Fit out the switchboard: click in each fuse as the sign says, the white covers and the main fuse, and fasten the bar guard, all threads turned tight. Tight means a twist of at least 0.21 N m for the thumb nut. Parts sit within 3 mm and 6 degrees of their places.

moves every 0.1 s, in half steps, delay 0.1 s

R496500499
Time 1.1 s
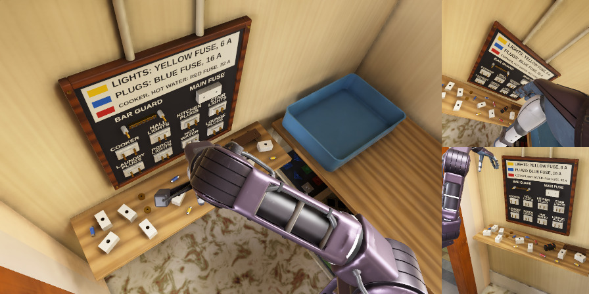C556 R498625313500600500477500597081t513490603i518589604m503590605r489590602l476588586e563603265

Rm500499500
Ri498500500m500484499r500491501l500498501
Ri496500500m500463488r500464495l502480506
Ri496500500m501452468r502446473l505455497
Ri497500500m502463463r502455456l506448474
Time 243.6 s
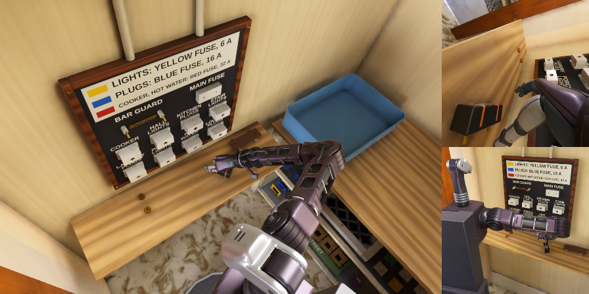C556 R519760398473579555408496461081t513489603i520589604m505589605r492534555l482533550e598684364

R495496493505528505500e505508495
R494494491507544503500e505518493
R496496487510556502500e503530493
R501498484509562498500
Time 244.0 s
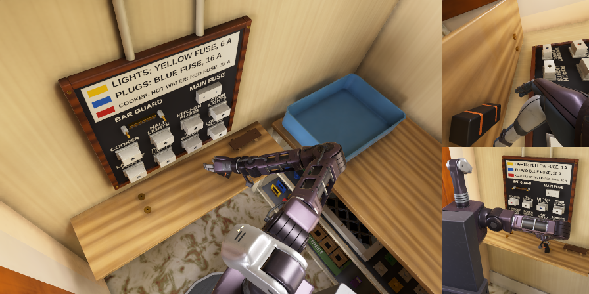C556 R519760397486576563401495485081t513489603i520589604m505589605r492534555l482533550e599685363

R501498484509562496500
R503500482508562491500
R505506483506556491500
R505512485503542493500
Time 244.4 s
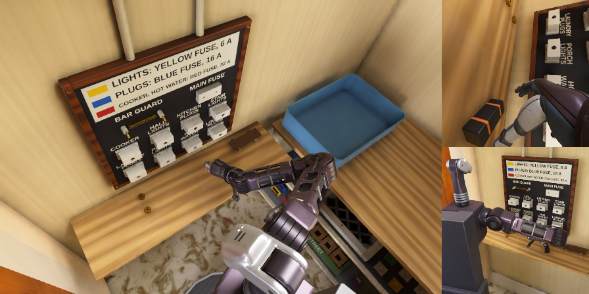C556 R520760394518573566404498528081t513489603i520589604m505589605r492534555l482533550e597697361

R504516491503526494500
R501516496
R500512500
hold
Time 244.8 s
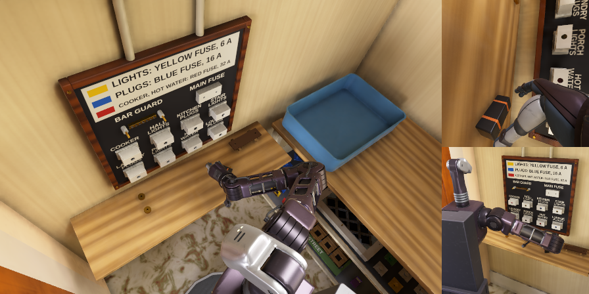C556 R522763392530571564410500543081t513489603i520589604m505589605r492534555l482533550e593708359

hold
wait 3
R500506500
R502514502
R505520505500498500500
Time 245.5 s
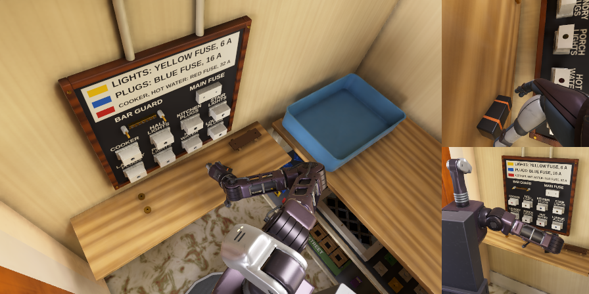C556 R522764393530571564410500543081t513489603i520589604m505589605r492534555l482533550e593708359

R507522507
R506520511500498498500
R506516511
R504512509
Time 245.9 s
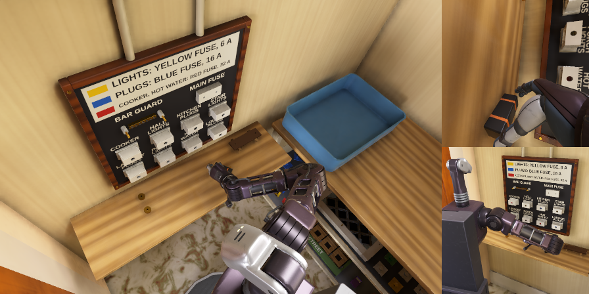C556 R523768394530571564409500542081t513489603i520589604m505589605r492534555l482533550e593709358

R501506504
R500502502
hold
hold
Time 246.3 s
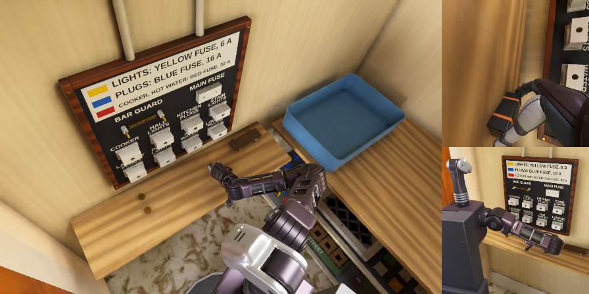C556 R524770396530571564409501542081t513489603i520589604m505589605r492534555l482533550e593709358

hold
Rt500505501i500492501m500495500
hold
Ri500493501
Ri500500501m500495500
Rm500495500
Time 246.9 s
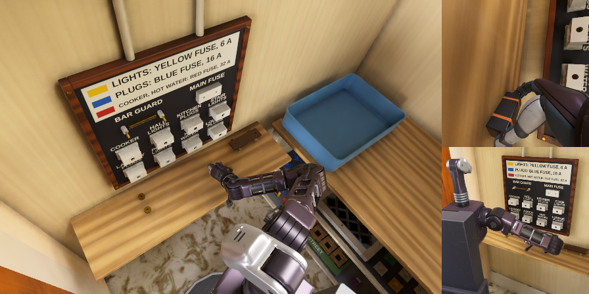C556 R524770396530571564409501542080t513492604i520584605m505585605r492534555l482533550e593709358

Rm500500499
Rt500519502i499489501m500494500r500500499l500500499
Rt500536501i499481502m500486500r500500497l500500498
Rt501548496i498475501m500478499
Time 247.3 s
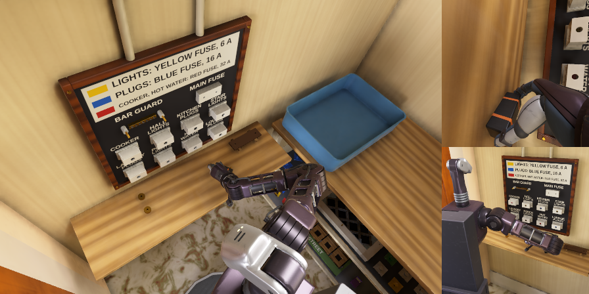C556 R524770396530571564409501542077t514495604i520584606m505583605r492534555l482533550e593709358

Rm500477498l500500498
Rt502546495i499474501m500476498r500500498l500500498
Rt502545495r500500498
Rr500500498l501500498
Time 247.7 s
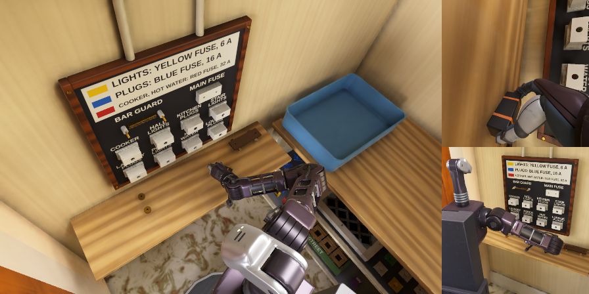C556 R524770396530571564409501542074t513497605i520584605m506584605r492534552l482533547e593709358

hold
Rm499476498r500500498l500501498
R498498500
R498486500
R498470500498498498500r500501498l500501498
R496442501495494493500
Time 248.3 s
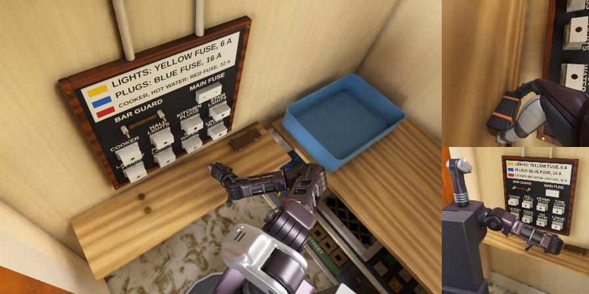C556 R524769396530571564409501542074t513497605i521584605m506584605r492534549l482534544e593709358

R493416503492488488500
R490394508489480482500
R489382512486474477500t502544495r499501499
R487374514485468475500
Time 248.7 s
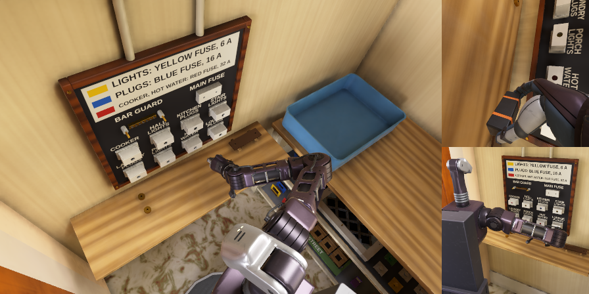C556 R523754397530571563406510534074t513497605i521584605m506584605r492535548l482535543e595697363

R488372512486464477500
R488368512491462484500
R490370510494460491500
R492372511496458499500
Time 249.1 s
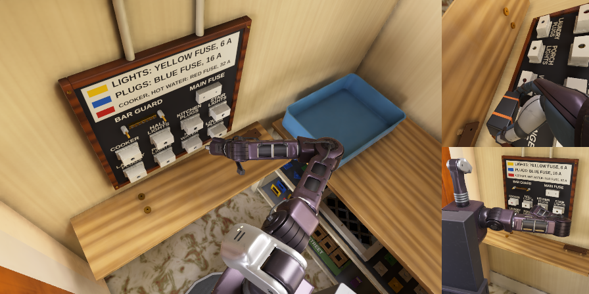C556 R520728400526573563404527508074t513497605i521584605m506584605r491535547l482535543e596681365

R492376509497454507500
R495380507497454514500
R497382506498454520500
R499384504499454528500
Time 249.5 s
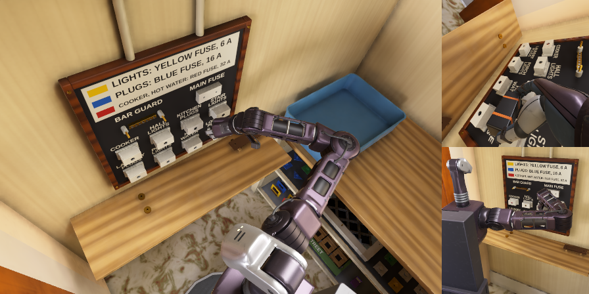C556 R518702402503575566406524477074t513497605i521584605m506584605r491535547l482535543e601669362

R499390504498456532500
R497410507498464530500
R492438511498472522500
R488468512500484512500
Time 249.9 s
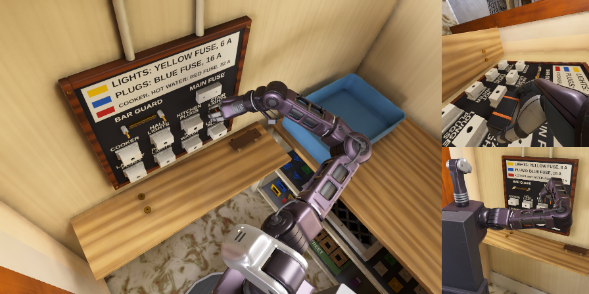C556 R518680403468572561414505449074t513497605i521584605m506584605r491535547l482535543e604665358

R488488510
R493498505500500500500
hold
hold
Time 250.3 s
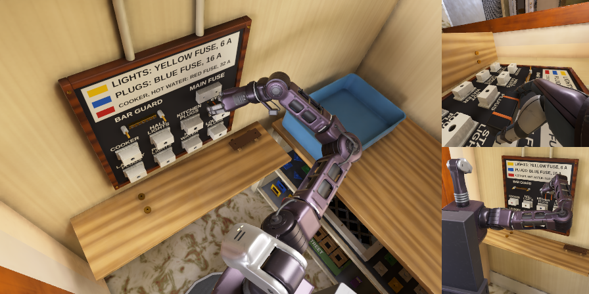C556 R516676406460571558418500443074t513497605i521584605m506584605r491535547l482535543e601669361

hold
hold
hold
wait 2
R494498501
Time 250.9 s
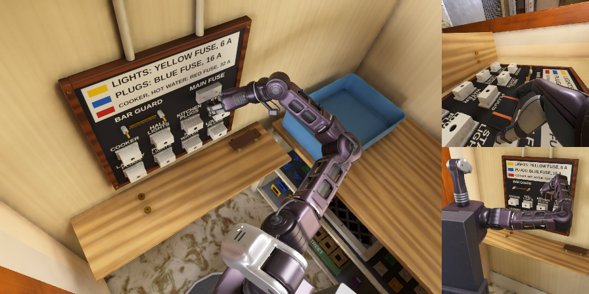C556 R516676406460571558418500443074t513497605i521584605m506584605r491535547l482535543e601669361

R491496506
R486496511502500498500
R485496515
R485496515
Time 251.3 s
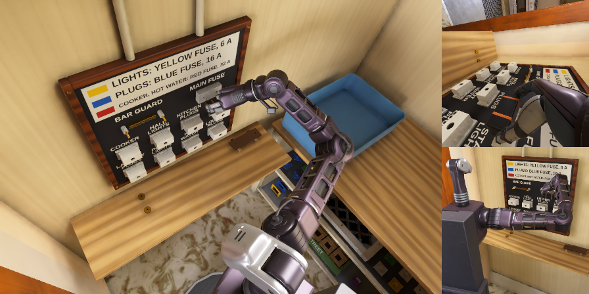C556 R514676408460571558418501443074t513497605i521584605m506584605r491535547l482535543e598673364

R487496514
R487496514
R487498514
R484502519t502543495i497473500m498475497r500501500
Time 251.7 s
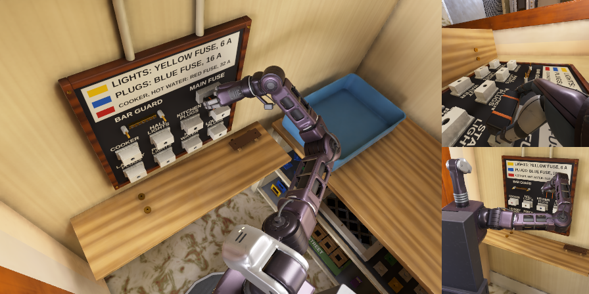C556 R512675410460571558418501443074t514497605i521584605m507584605r491535547l482535543e592679368

R481506523e480508510
R479508526e484500509
R478512530t500546494i498475501m498477498e484502507
R478514530e489500506
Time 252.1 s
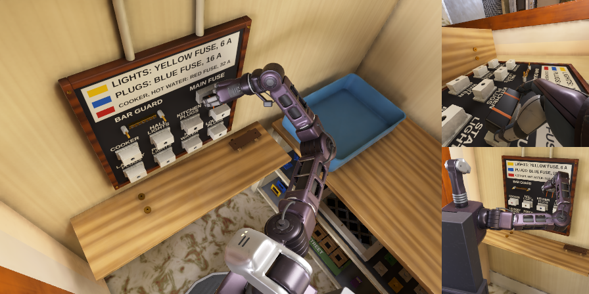C556 R512673411459570558418500442074t517497604i520584605m507583605r491536547l482535543e588680370

R478516528e491500504
R479520526e498500502
hold
hold
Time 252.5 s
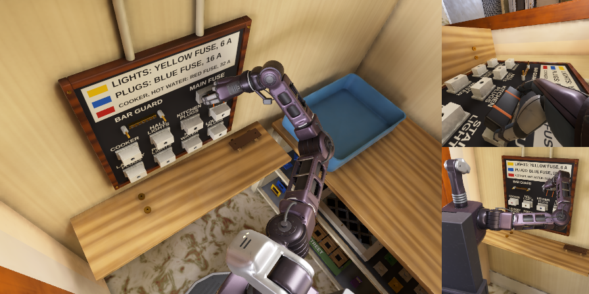C556 R511672413459570558418500442074t518498604i521585604m507584605r491536547l482535543e586679371

hold
R477522524
R476522528
R474522528e498498502
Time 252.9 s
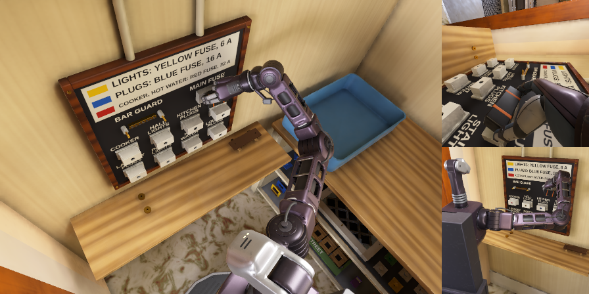C556 R511672413459570558418499442075t518497604i521585604m507584605r491536547l482535543e586679371

R474524528e500498500
Re504496499
hold
hold
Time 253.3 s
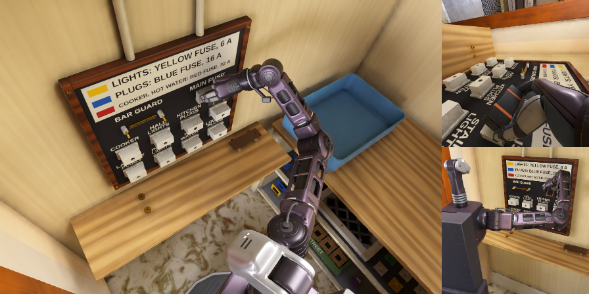C556 R510672414459570558418499442075t518497604i520585604m507583605r491536547l482535543e585678372

hold
R480528517
R486528509
R489526502
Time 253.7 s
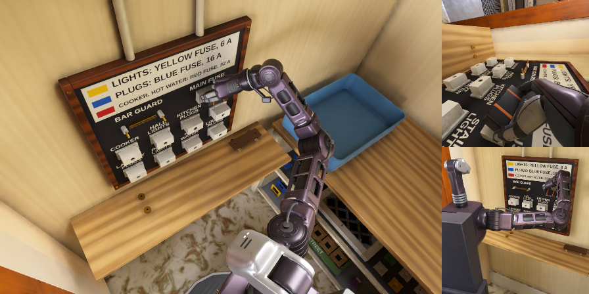C556 R510672414459570558418499443075t518497604i520585604m506583605r491536547l482535543e585678372

R495524493
R500520488
R510506478
R520496469
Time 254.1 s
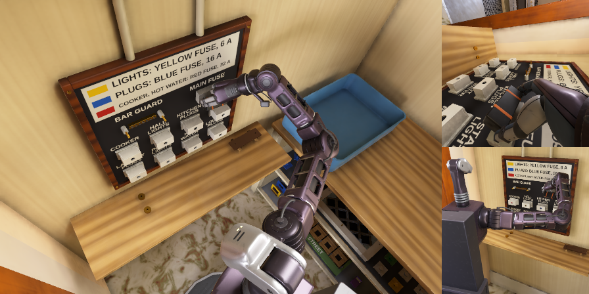C556 R510676412460571558418500443075t517497604i520585604m506584605r491536547l482535543e590677369

R521494467
R516498472
R510500478
R505500485
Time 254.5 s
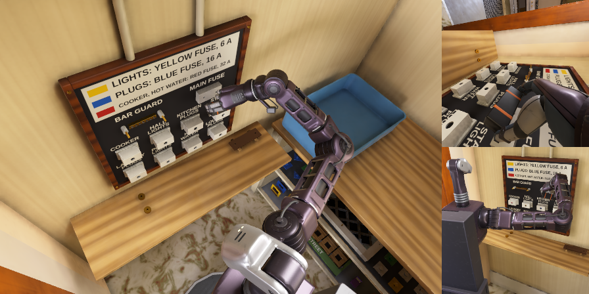C556 R515675407460570559417501444075t516497604i520585604m506584605r491536547l482535543e598673364

R502500490
hold
hold
R498498498
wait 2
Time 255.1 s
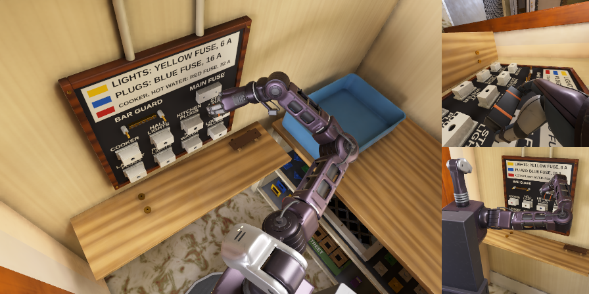C556 R515675405460571559418501443075t516497604i520585604m506584605r491536547l482535543e600671362

hold
Rt501546494i498474502
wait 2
R498500498506500503500
R498500498511498506500
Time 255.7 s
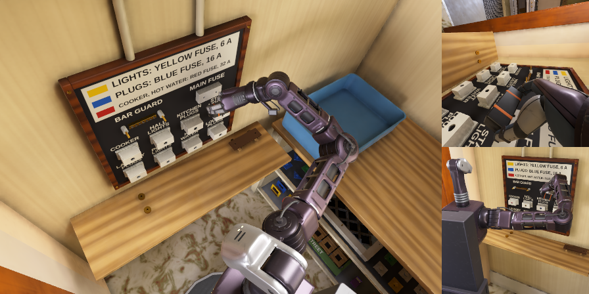C556 R515675405460571559418501443075t517497604i519585604m505584605r491536547l482535543e600671362

R498500498518498510500
R498500500524498511500
R498500500528498514500
R496500501530498514500
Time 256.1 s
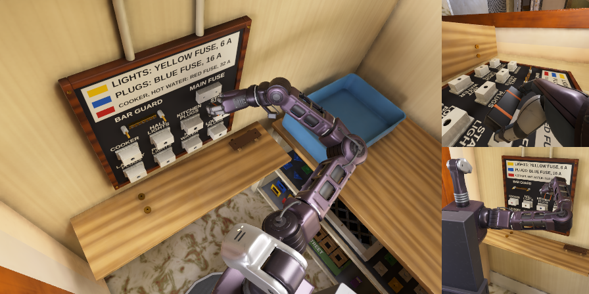C556 R515675406456561566418503443075t517497604i519585604m505584605r491536547l482535543e605668358

R496500501530498514500
R496500501528498514500
R496500501524498513500
R496500501522498510500
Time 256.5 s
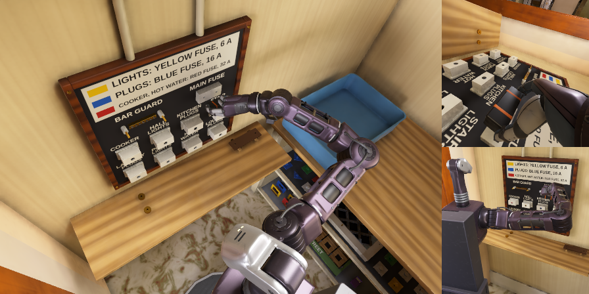C556 R514675407450541576418506443075t517497604i519585604m505584605r491536547l482535543e609665353

R496502499515500507500
R496500499509500504500
hold
hold
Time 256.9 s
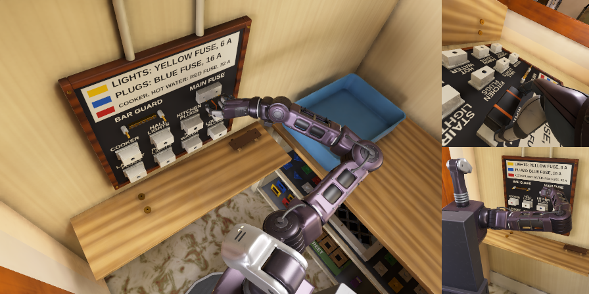C556 R514675408447529580418508443075t517497604i519585604m505584605r491536547l482535543e611665352

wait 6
Rt499546494i500473502
R496498497
hold
hold
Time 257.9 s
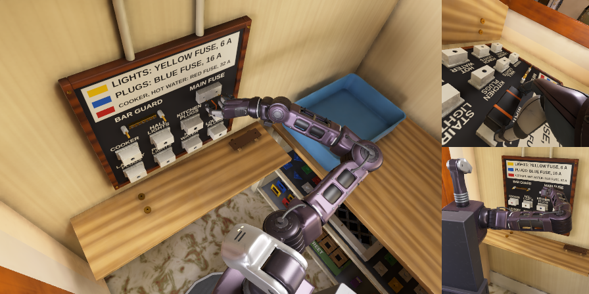C556 R514675408447528580418509443075t517497604i519585604m506584605r491536547l482535543e611665352

hold
R496500499502500500500
R496500501504502501500
R493498505504502501500
R493498505
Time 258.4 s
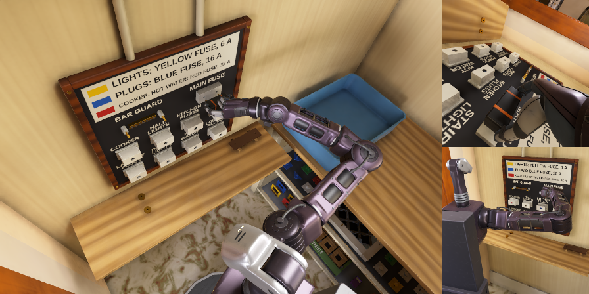C556 R514675408447527581418509443075t517497604i519585604m506584605r491536547l482535543e611665352

R493498505
R493498505
R493498505
R493498505
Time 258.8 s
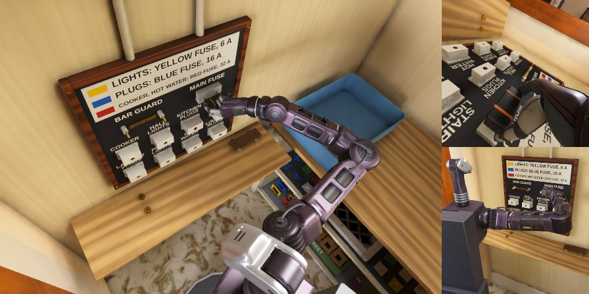C556 R513675410448526581418509444075t517497604i519585604m506584605r491536547l482535543e610665353

R493498503
R493498503
R493498505
R491498506
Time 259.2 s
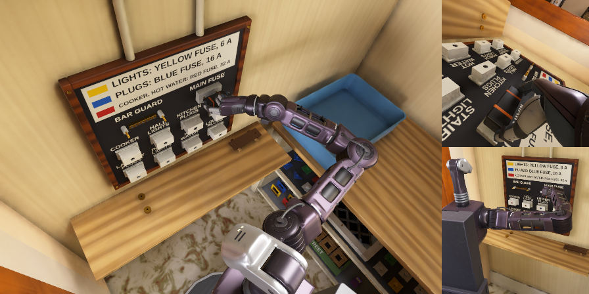C556 R512675411448526581418509444075t517497604i520585604m506584605r491536547l482535543e609666354

R491498506
R491500506
R488500510
R496500501
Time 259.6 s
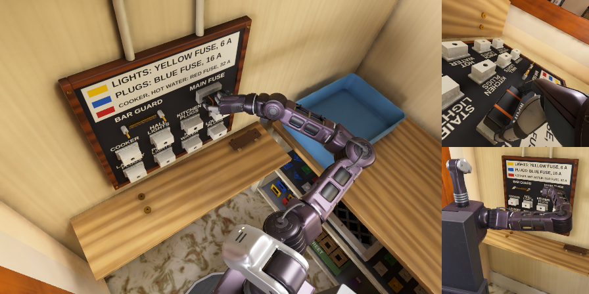C556 R511675412448527581418509444075t517497604i520585604m506584605r491536547l482535543e608667355

R496500497
hold
hold
hold
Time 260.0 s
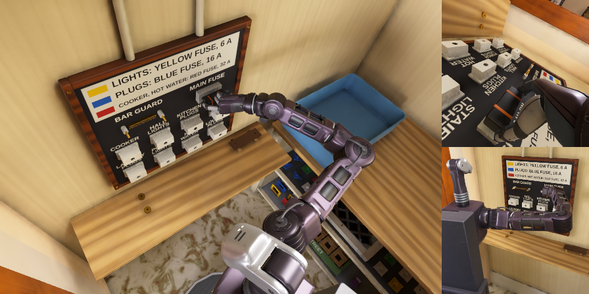C556 R511675412448527581418509444075t517497604i520585604m506584605r491536547l482535543e608667355

hold
R494500501502502500500
R491500504
R488500510
R485500513
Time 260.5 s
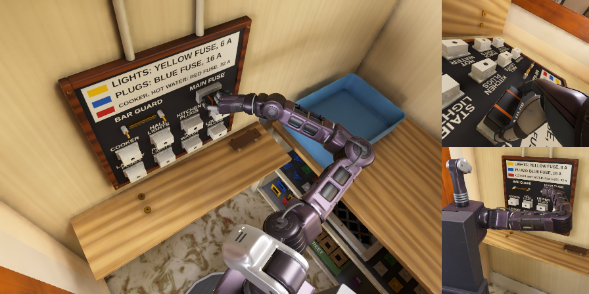C556 R511675412448526582417509445075t517497604i519585604m506584605r491536547l482535543e607667356

R484500517
R484502519
R483502523
R481502525
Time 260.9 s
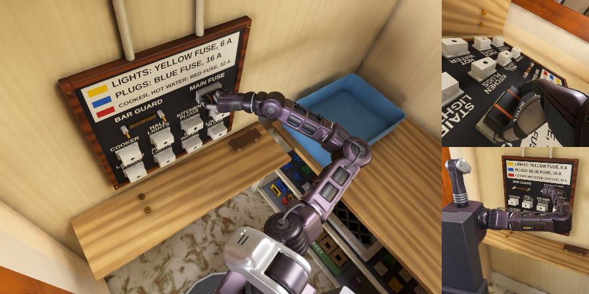C556 R510674413448526581417509444075t517497604i520585604m506584605r491536547l482535543e606668357

hold
hold
hold
R489504514t498524501i499487502m499488500
R493504507t499500500i500500501m500500501
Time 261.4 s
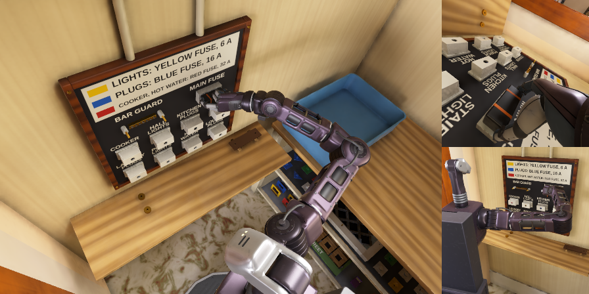C556 R510674414448526581417509444075t518497604i520585604m507584605r491536547l482535543e605669359

R494504501t500498500i500502500m500502500
R497502495t500496500i500503500m500504500
R502502488t499493499i500502500m500505500r500500501l500500501
R510502480t496495499i499501500m499504500r500500503l501498502
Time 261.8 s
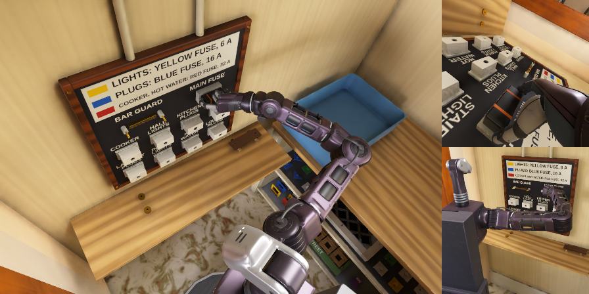C556 R510675414448526582417509445081t518493604i521590604m507586605r491536547l482535543e606668357

R520506471496504501500t495497499i499499500r500499503l500498504
R527514468489508504500t496500500r500498505l500499503
R532528474480514506500i500499500m499500500r500499503l500500502
R534538482472520509500r500500503l501500504
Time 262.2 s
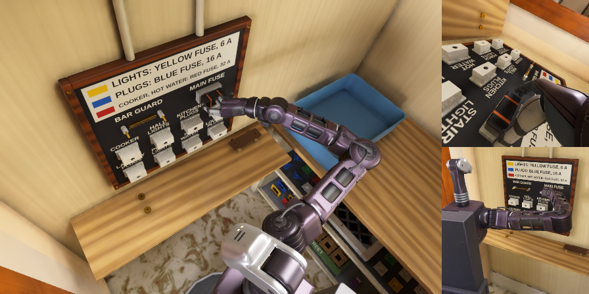C556 R514677409450528582416506447081t514488603i520590604m506590605r491535551l482533546e611664352

R534552490463528511500t499501500r500500502
R535562497457534514500l501499502
R536566501453536513500r500500501l500500501
R536566505453534513500r500500501
